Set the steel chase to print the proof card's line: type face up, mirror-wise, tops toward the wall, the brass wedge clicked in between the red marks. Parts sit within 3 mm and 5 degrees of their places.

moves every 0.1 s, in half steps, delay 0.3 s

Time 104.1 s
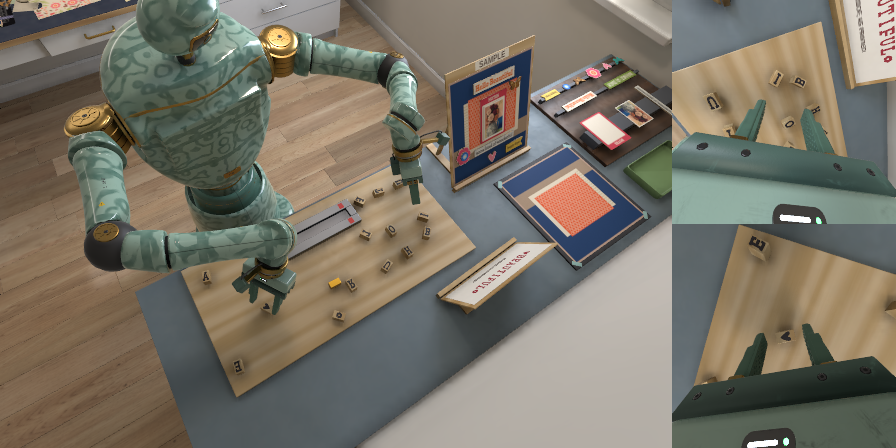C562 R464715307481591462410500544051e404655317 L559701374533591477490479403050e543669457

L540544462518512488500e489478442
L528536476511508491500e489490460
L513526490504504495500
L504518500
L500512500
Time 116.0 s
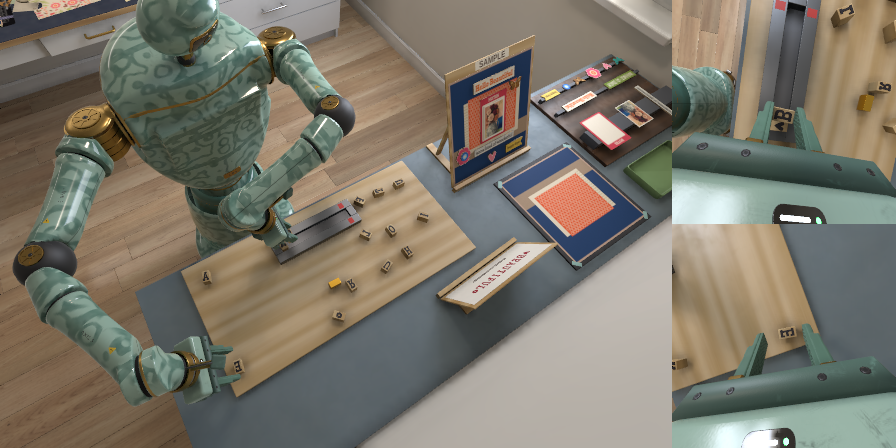C562 R452713273543588518539500408050e372661310 L476714354538590522550500414029e503652396

hold
hold
hold
R497516499 L501510502
R497530499 L502520503
R500532500 L503522501
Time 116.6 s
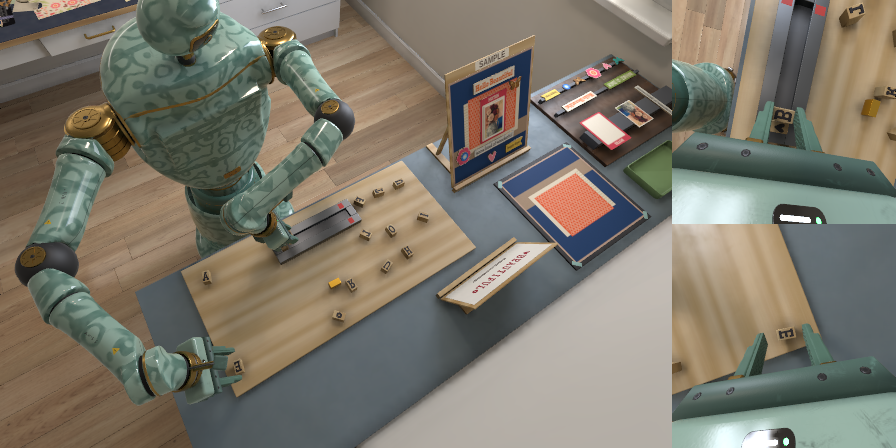C562 R452715274543588518538500408050e372662310 L476715355538589523552500414029e503653396

R500524500 L500516500
R498516501 L498512501
R499510503500500500490 L496512500
R501504502 L495510498
R500500500500500500460 L494508497
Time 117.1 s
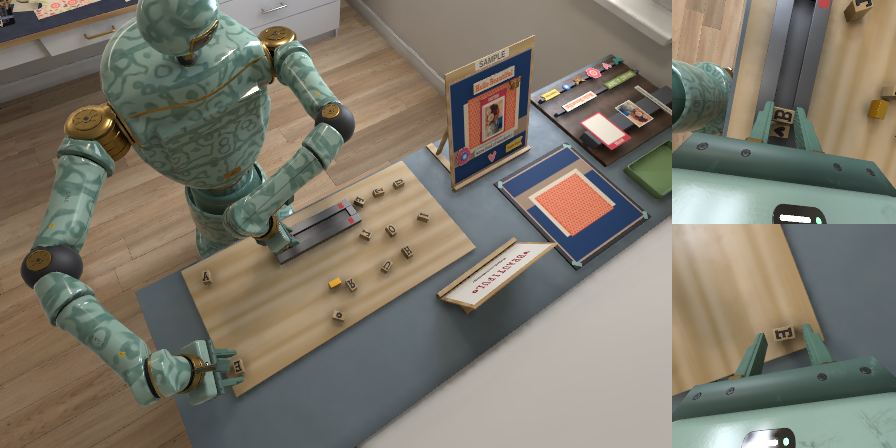C562 R451721273543588518538500408050e372666310 L477720355538589523552500414029e503657395

L495504498
L497504499
hold
hold
hold
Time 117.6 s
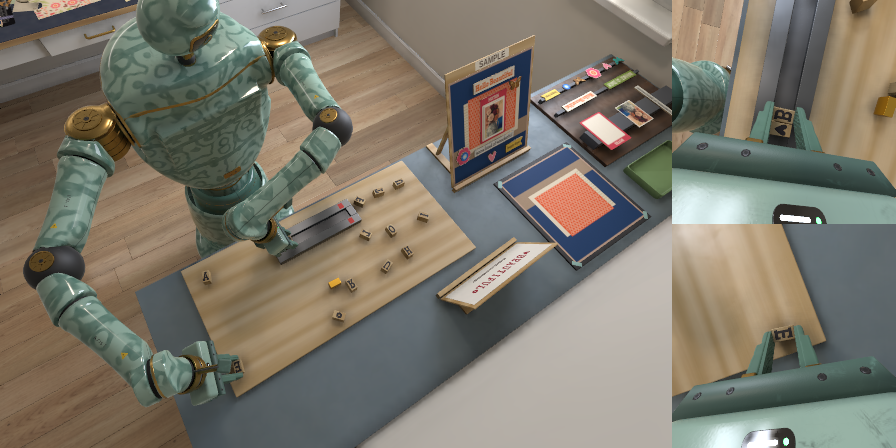C562 R452722273543588518538500408029e373666310 L475722354538589523552500414029e502658395

R499478503 L498502501500500500515
R499456503500502500500 L498498501500500500521
R503444505500510500500 L499482503
R507442512500520500500 L502458503498502501500
R510452522500530500500 L514438508498512501500
R514466529500536500500 L526430518501522502500
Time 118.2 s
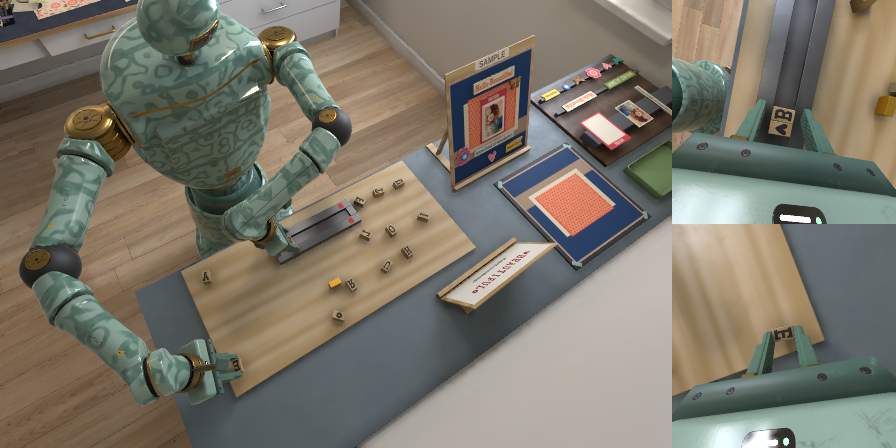C562 R452717273543588517537500407029e371663310 L475722354539589523552500414050e502657395

R514478533500536500500 L546444529501530502500e550458541
R516484537500536500500 L563466538499534503500
R517488539500538500500 L572482543499536503500
R517490539500540500500 L574492546500536500500
R514494538502538499500 L572496547500536500500
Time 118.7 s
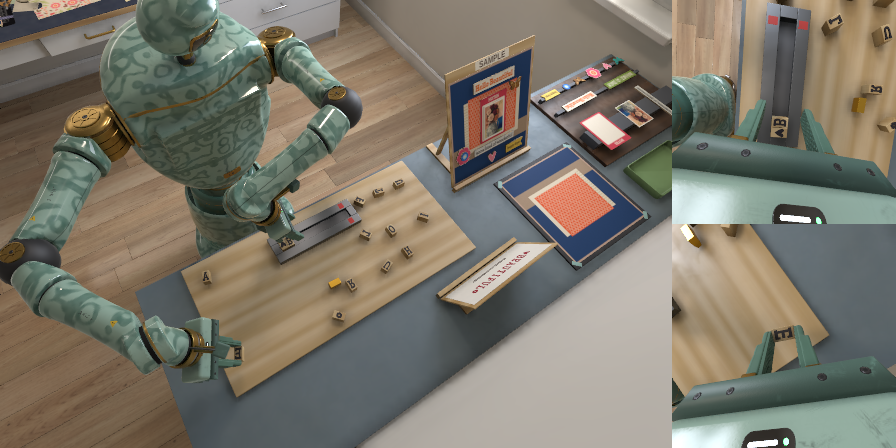C562 R455707280546589503508500400029e364658310 L483707358541590515535500406050e513646404

R514498538502538499500 L572498547501536502500
R515498540500538500500e513484499 L571498545501536502500
R515498540500538500500 L574500546501538502500
R515498540500540500500 L575500548500538500500
R515498540501540502500 L572498547500536500500e541510603
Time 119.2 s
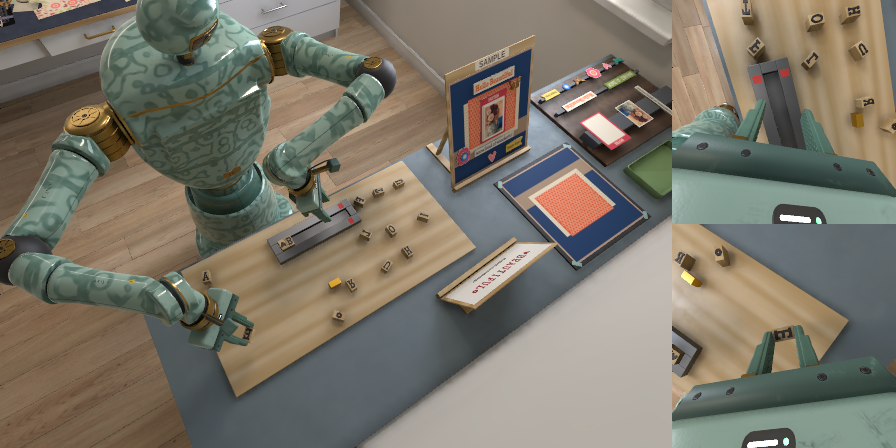C562 R459705290545589487472500404029e364656310 L503705370542591500501500400050e531642425

R512500539501538502500 L569498546501536502500
R512500539500538500500 L572500547501536502500
R512498539500538500500 L572500547500536500500
R513498541500538500500 L570498548500536500500
R513498541501538502500 L570498548501536502500
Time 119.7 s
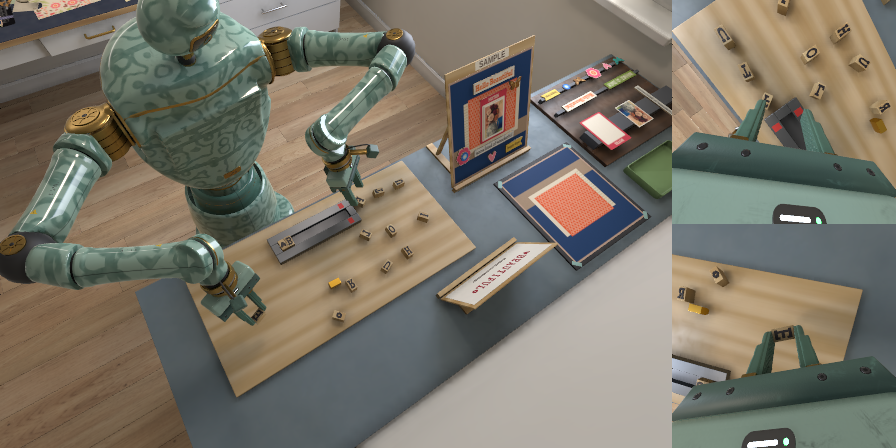C562 R464706300537589472439500421029e372653310 L523706382538591486466500406050e541645454

R512500539501540502500 L570500548503536501500
R512500539498540501500 L570504548502536499500
R512498539498538501500 L567512547500536500500
R512498542500536500500 L551526538500534500500
R512500542500538500500 L533538527502532499500
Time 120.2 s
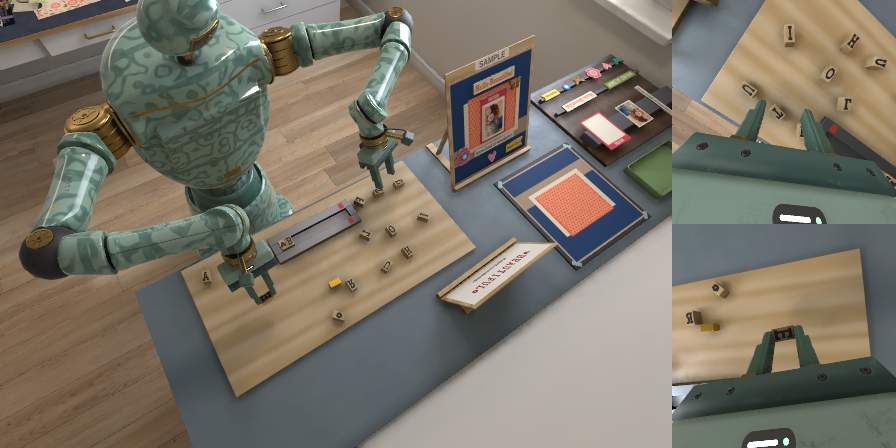C562 R467705311524589461415500448029e387649312 L542706395530592476436501423050e541652482

R511500540500538500500 L514534513502530499500
R511498540501538502500 L502526503500528500500
R512498542501538502500 L498516501500518500500
R512498542500538500500 L498510501
R512500542500538500500
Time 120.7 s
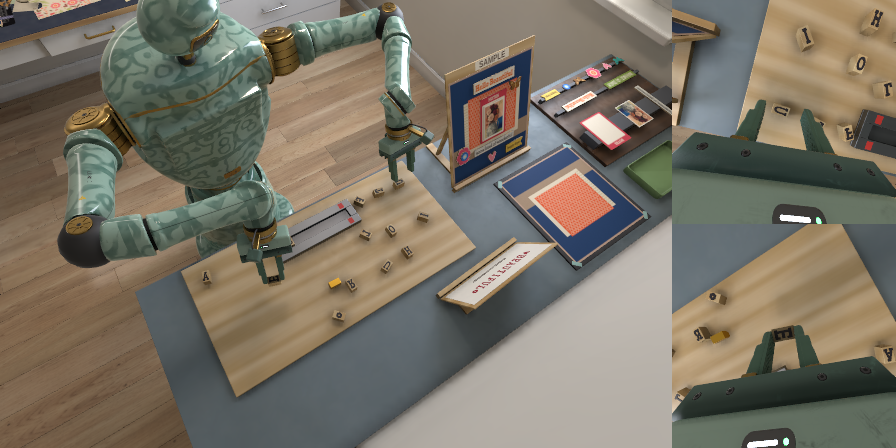C562 R471705322508589455402500482029e402647318 L552714402521593468415501447050e538657492

R512500542500538500500 L498500501
R513498543500538500500 L498500501
R511498544500538500500
R511500544500538500500
R513502543500536500500
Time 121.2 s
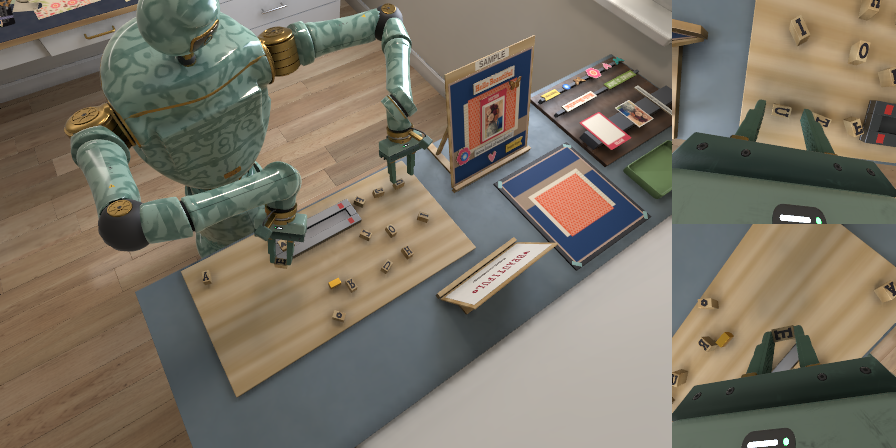C562 R474705334491589455402500518029e417646326 L552716402519593468412501452050e538658492

R513502543500536500500
R511502544500538500500e537502537
R511506544500538500500e536500540
R513510543499538498500
R510520535501538497500
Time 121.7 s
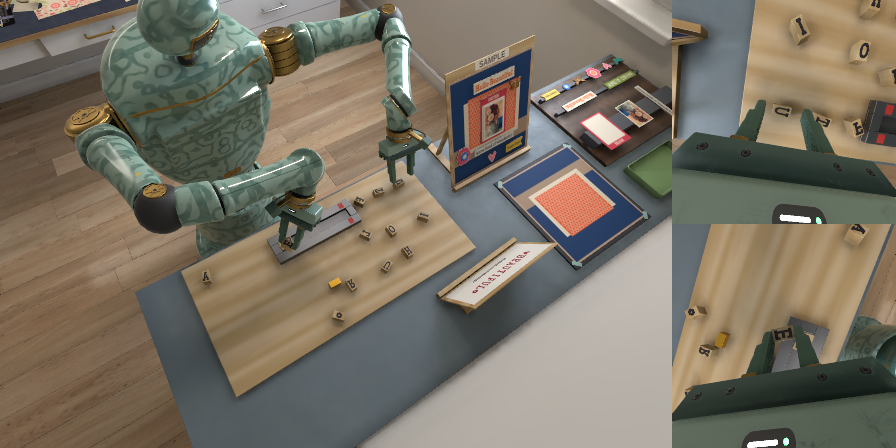C562 R478706346476589461414499552029e428647336 L552716402519593468413501451050e538658492

R507526528502536499500
R502528515500534500500
R498524508500530500500
R497516504500518500500
R498510501
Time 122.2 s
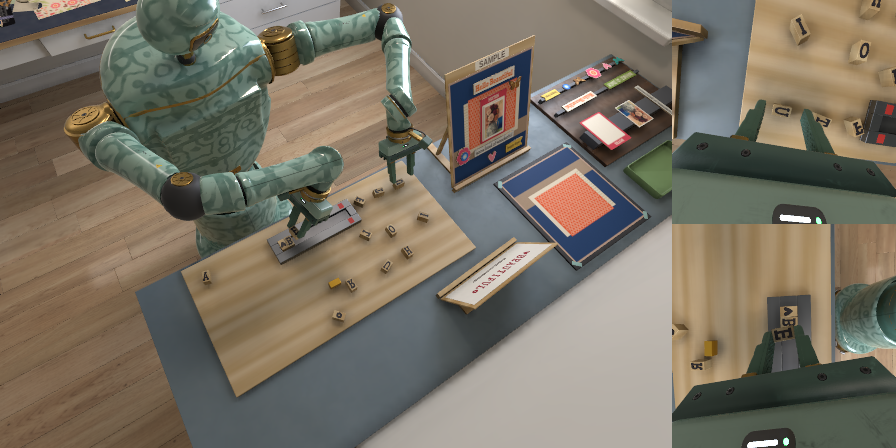C562 R481711355464589472438499579029e434653343 L552716402519593468413501452050e538657492

hold
hold
R500500500
hold
hold
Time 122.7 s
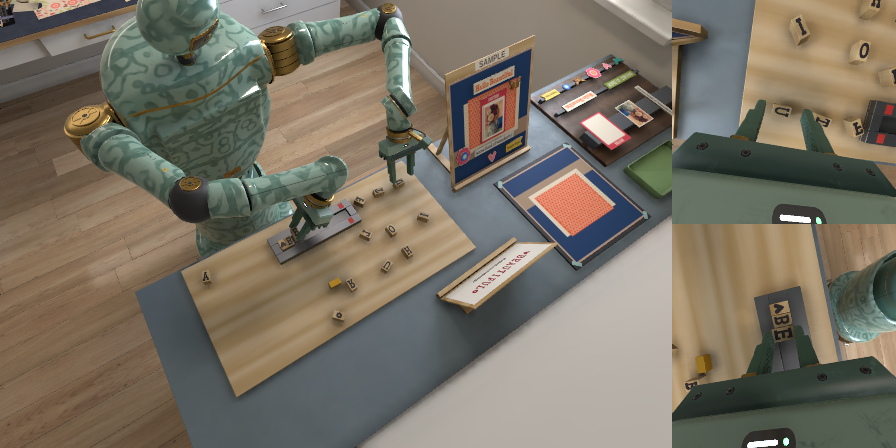C562 R481714356461589476447499585029e435655343 L552716402519593467413501452050e538657492

R498498501
R498500501
R500508500
R500518500
R500520500
R500516500
R497514499
R495512498499500498500
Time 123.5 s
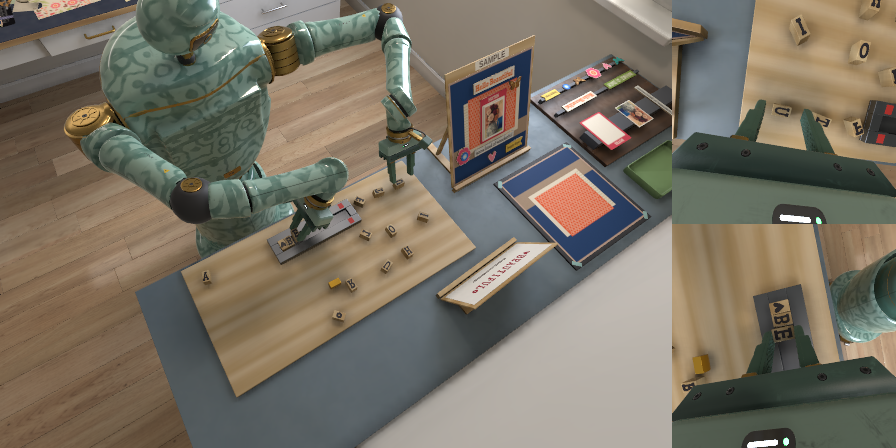C562 R481717356461589476447499585029e435658343 L552716402519593468413501452050e538658492

R494508497
R494506497
R495506498
R497504499
hold
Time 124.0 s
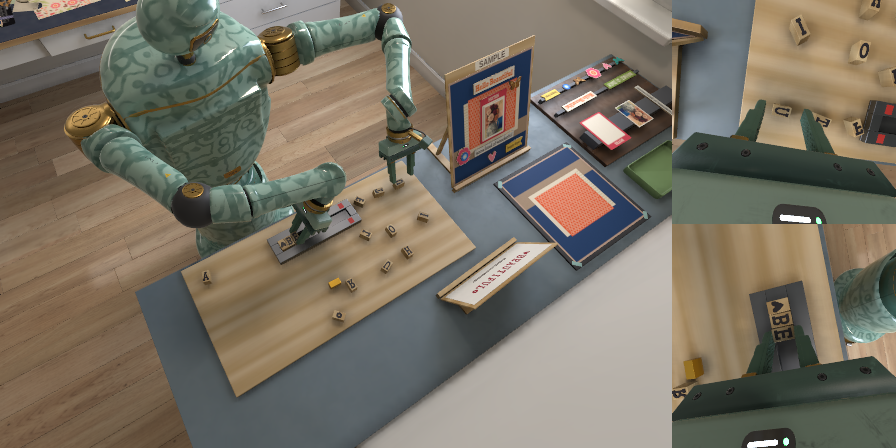C562 R480721355461589476447500585029e434660342 L552716402519593467413501452050e538657492

hold
R498500501500500500515
hold
hold
hold
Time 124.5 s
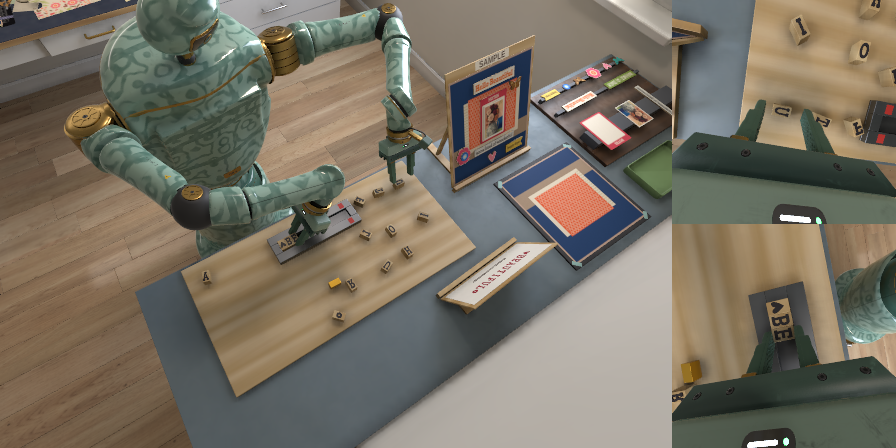C562 R479722355461589476447500585030e434660342 L552716402519593467413501452050e538657492

R500494500500500500506
R500478500
R496458500502500499500
R482440492505502493500
R463432484509506483500
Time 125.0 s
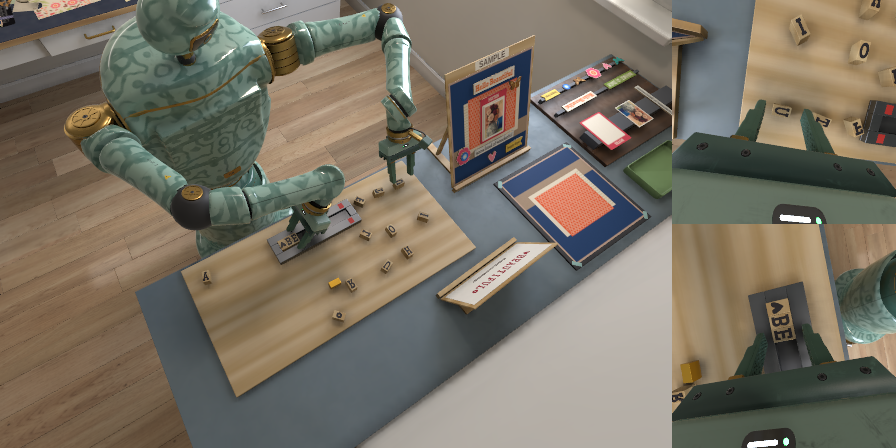C562 R479721355461589476447500585050e434659342 L552716402519593468413501452050e538658492

R439448472512510477500
R421472464516510475500
R412488457518510474500
R409496456517512472500
R410500458515512473500
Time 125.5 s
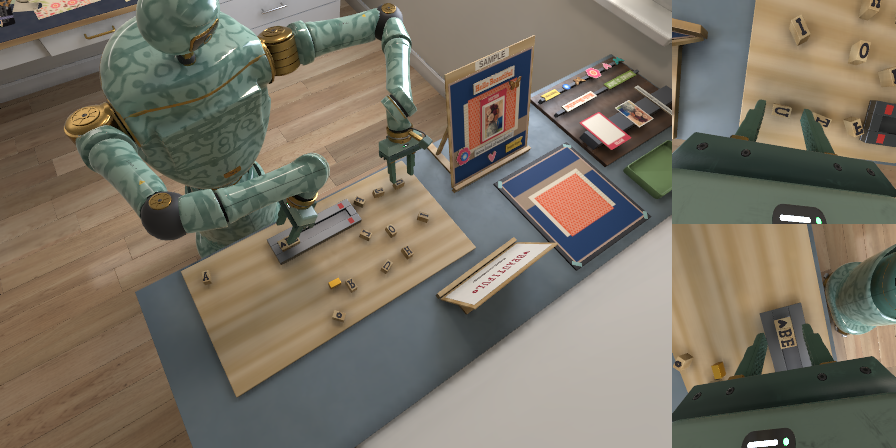C562 R470707350473595484451501587050e416655324 L552716402519593467413501452050e538658492

R410502458512512473500
R412502457512510473500e349552476
R409502456514510472500e343548493
R411504456512510473500
R417510457512510473500
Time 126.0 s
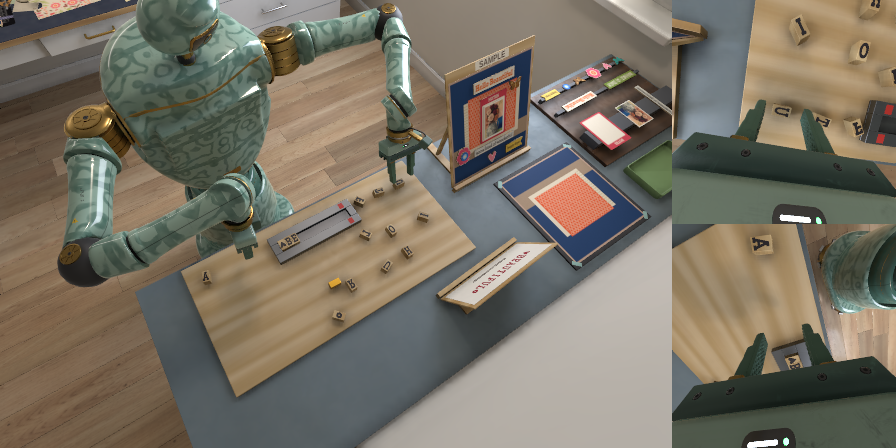C562 R446706339499600499460501592050e377667310 L552716402519593467413501452050e538657492

R433522466510510476500
R454534475509508479500
R479534487507508480500
R495526496505508481500
R503514501504504486500
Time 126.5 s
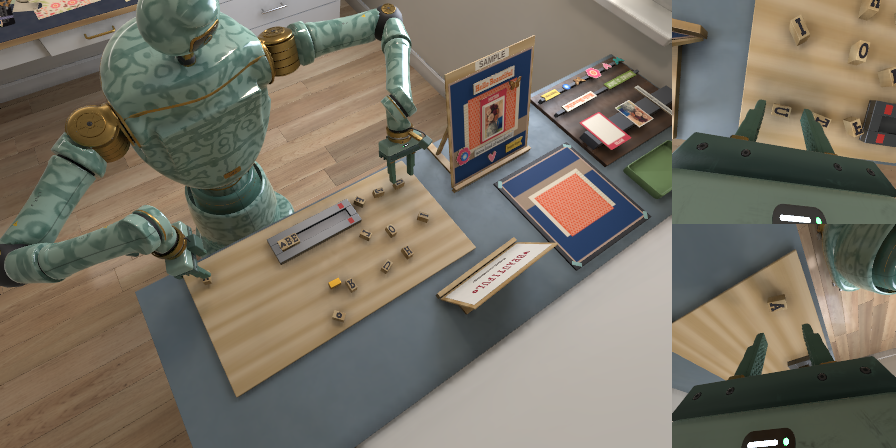C562 R425710328525596508469500595050e339674318 L552716402519593467413501452050e538658492

R501508502
hold
R500502500
hold
hold
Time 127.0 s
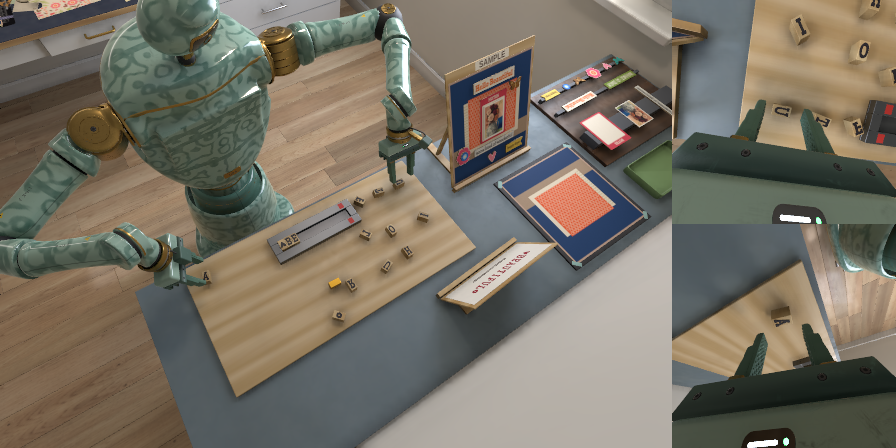C562 R424715327537592511472500596050e332675322 L552716402519593467413501452050e538658492

R499500503
hold
R500502500
R500512500
R500524500
R500528500
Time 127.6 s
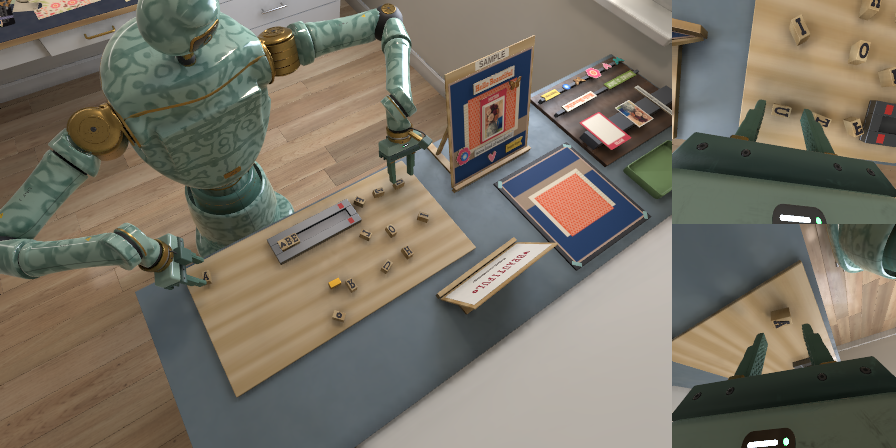C562 R424716327537592511472500596050e332675322 L552716402519593468413501452050e538658492

R500524500
R499516503
R499510503
R498504501
hold
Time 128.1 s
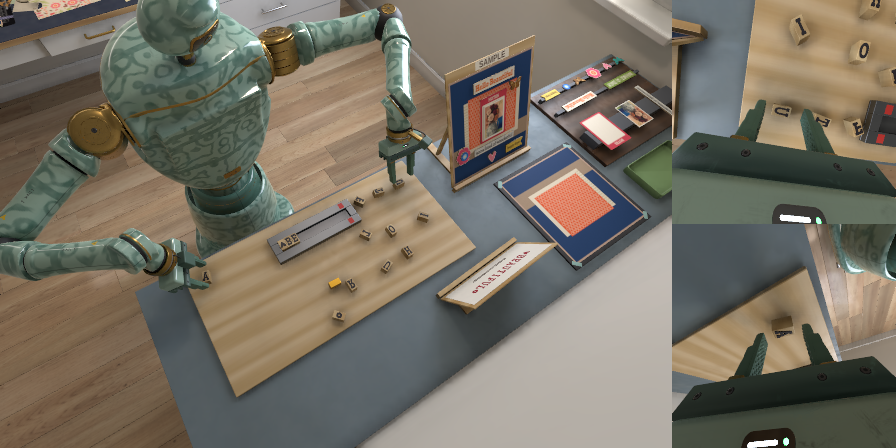C562 R424722326536593511472500596050e332677322 L552716402519593468413501452050e538658492

R500500500
R500500500500500500460
R500500500500500500460
R498498501500500500460
R498498501500500500490
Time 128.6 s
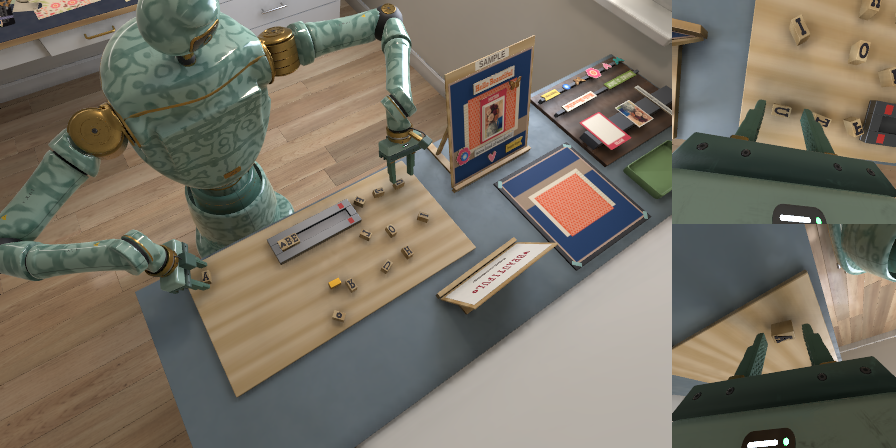C562 R424723326536593511472500596050e332678322 L552716402519593468413501451050e538658492

R500498500498500501490
R500500500498500501490
R498500501500500500500
hold
R500498500
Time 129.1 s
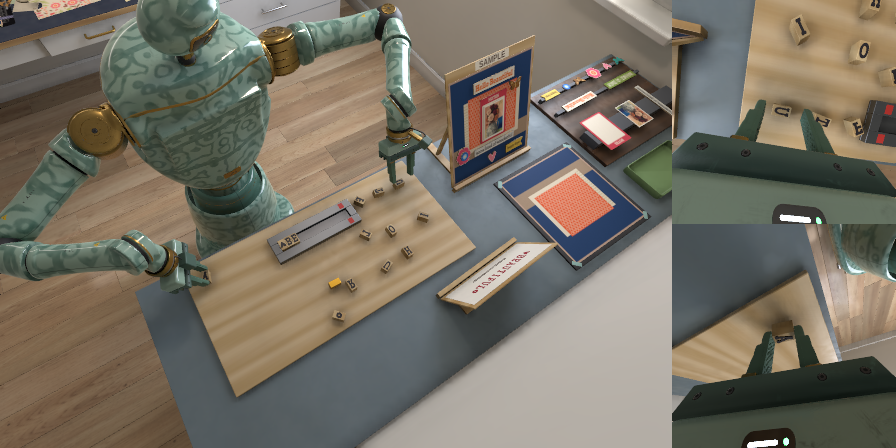C562 R424723326536593510472500596029e332678322 L552716402519593468413501451050e538658492

hold
hold
hold
R498478501
R499458503500498500500
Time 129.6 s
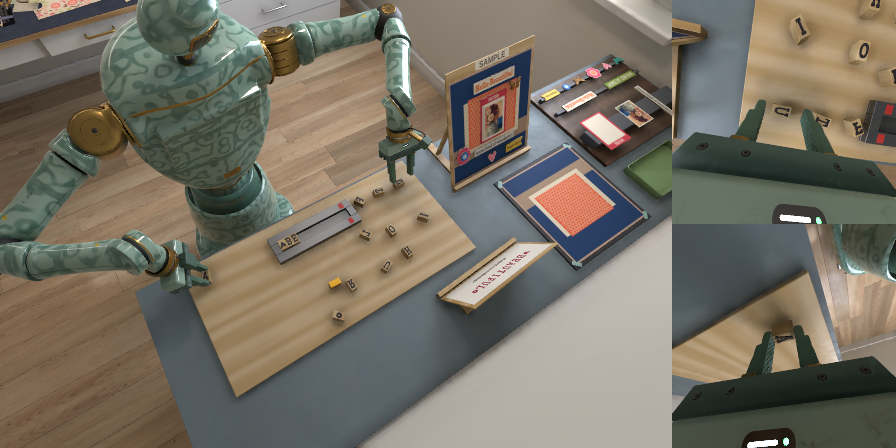C562 R424723326536593510472500596029e332678322 L552716402519593468413501452050e538658492

R503448505500490500500
R508448507500480500500
R515460510500470500500
R516472512500466500500
R509486509500478500500
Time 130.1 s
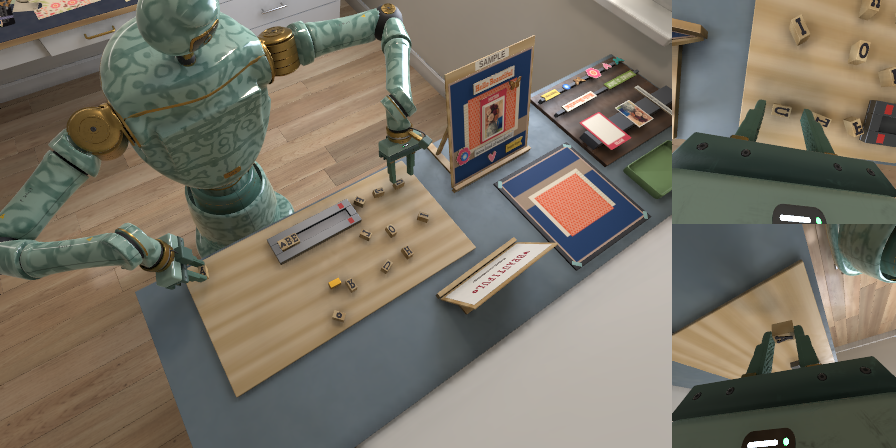C562 R425713327535593513465500594029e334675320 L552716402519593467413501451050e538658492

hold
hold
hold
R510494506500484500500
R519488514500468500500
R523486517500462500500
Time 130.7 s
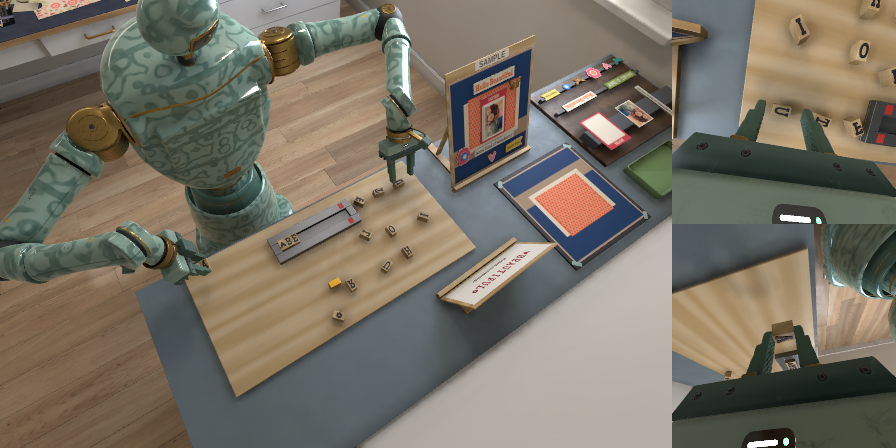C562 R427709329533593518450500587029e338675318 L552716402519593468413501452050e538658492

R523488517500462500500
R523492517500464500500
R523494517500462500500
R523496517500462500500
R526496518500462500500
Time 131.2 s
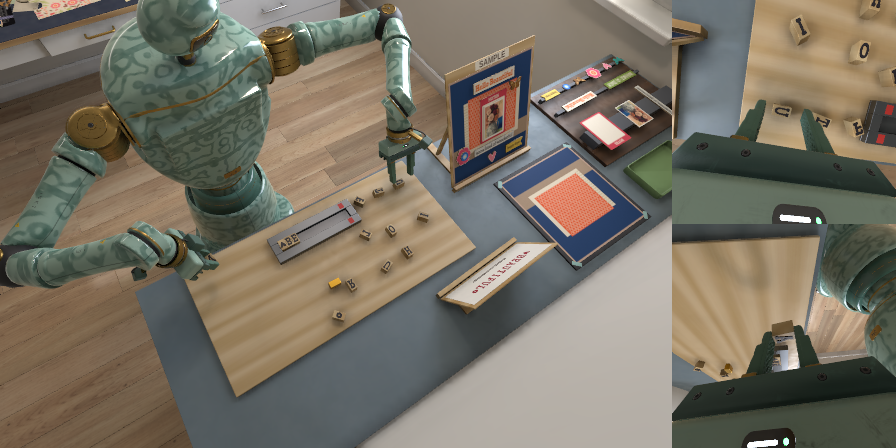C562 R433706333526593527427500568029e350675314 L552716402519593468413501451050e538658492

R526498518500462500500
R523498517499462498500
R522498515499462498500
R522498515500464500500
R525498516500464500500
